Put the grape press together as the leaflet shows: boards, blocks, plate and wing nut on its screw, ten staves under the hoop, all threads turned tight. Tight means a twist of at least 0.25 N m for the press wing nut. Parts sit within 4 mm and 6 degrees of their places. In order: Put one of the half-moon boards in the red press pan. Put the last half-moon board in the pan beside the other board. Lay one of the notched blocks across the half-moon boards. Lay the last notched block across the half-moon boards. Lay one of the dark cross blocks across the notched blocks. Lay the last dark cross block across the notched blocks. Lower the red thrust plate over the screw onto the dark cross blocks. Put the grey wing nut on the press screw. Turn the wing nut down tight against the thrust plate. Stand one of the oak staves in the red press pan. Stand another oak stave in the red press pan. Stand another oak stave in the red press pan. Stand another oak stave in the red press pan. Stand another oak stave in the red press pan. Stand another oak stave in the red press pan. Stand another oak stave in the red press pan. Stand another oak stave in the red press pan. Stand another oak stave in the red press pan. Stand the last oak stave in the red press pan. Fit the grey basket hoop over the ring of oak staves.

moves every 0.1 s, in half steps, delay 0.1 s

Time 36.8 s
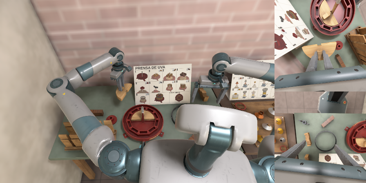C546 R587674393500600500401500512128e665617361 L463684434499600501465501406021e401625377

L554408385497388497500e497414475
L559408387497388497500e507412479
L564408389497388500500
L568408390497386500500
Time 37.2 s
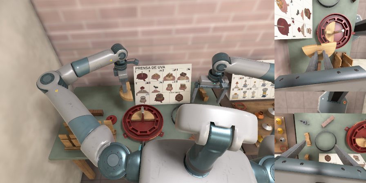C546 R587674393500600500401500512128e665617361 L472669416500600501526500404021e400612372

L572408392497384500500
L578418389499384499500e538412492
L583436386499386499500e545410494
L581480389499394499500e548430502
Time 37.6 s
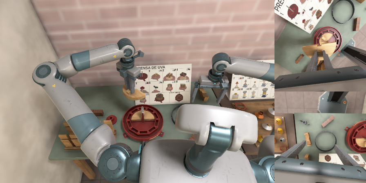C546 R587674393500600500401500512128e665617361 L483655399500600500578500438021e404599371

L571540401499406499500e545464516
L554598424499424499500
L535642450499446499500
L521666470499468499500
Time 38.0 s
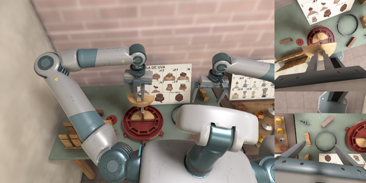C546 R587674392500600500401500512128e665617361 L495657384500600501599500487021e411590372

L511676483499484499500e518580554
L504672490e518586551
L501658493e513584544
L501634496e512578537
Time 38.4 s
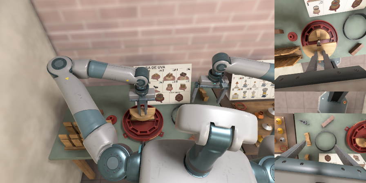C546 R587674393500600500401500512128e665616361 L497687380500600500600500502021e415605382

L500602497e510564527
L500568497e506544517
L500536497
L500516497
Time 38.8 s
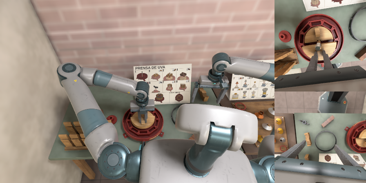C546 R587674393500600500401500512128e665616361 L497703380500600500600500502021e416612386

hold
hold
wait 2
L500502503
L500506506500502500500
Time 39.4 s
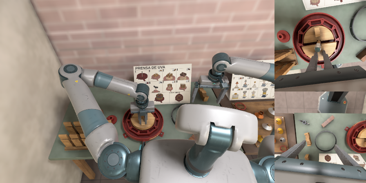C546 R587674393500600500401500512128e665617361 L497705380500600500600500502021e416614386

L500510506
L500512503
L500514500
L499514499
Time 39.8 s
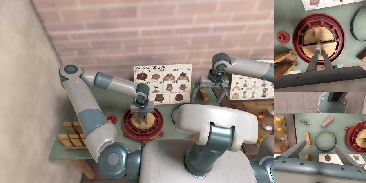C546 R587674393500600500401500512128e665617361 L497706381500600500600500501021e416615386

L499516499
L499516499
L501516499
L501514499
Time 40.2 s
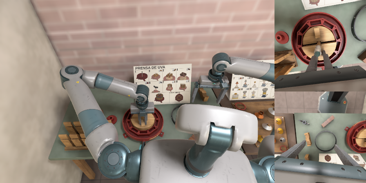C546 R587674393500600500401500512128e665617361 L497709381500600500600500501021e416617387

L501514499
L500516497
L500516497
L500516497
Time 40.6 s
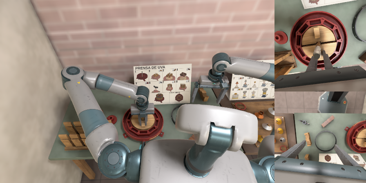C546 R587674393500600500401500512128e665617361 L497711381500600500600500501021e417619387

L499516499
L499514499
hold
L500500497
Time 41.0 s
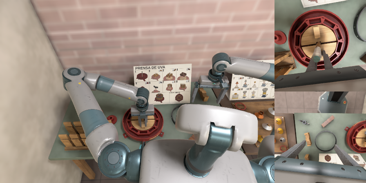C546 R587674393500600500401500512128e665616361 L497713381500600500600500501021e417620388

hold
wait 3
L500500500
L500502500500500500518
L500500500
